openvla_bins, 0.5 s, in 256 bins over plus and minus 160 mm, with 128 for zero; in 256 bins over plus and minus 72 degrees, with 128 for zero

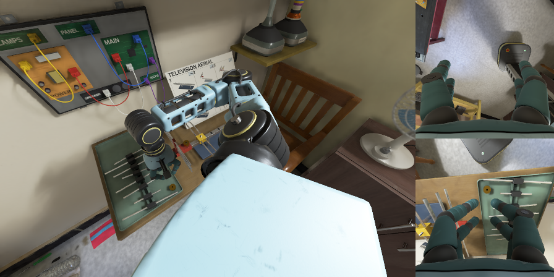R -146 111 514, 0 62 79, -86 41 -32, 20, tips 19 -18 131, 19 18 131, -19 18 131, -19 -18 131. L -409 482 8, 0 62 79, 41 -72 56, 112, tips 19 66 131, 19 -66 131, -19 -66 131, -19 66 131. Base. Head -66 52. Camera 1416, 0 -62 -79

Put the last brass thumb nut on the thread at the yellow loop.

127 162 167 128 125 125 45 128 128 128 128 128 128 128 128 128 128 128 128 128 128 128 128 128 128 255 128 128 128 128 128 128 128 128 128 128 128 128 128 128 128 128 128
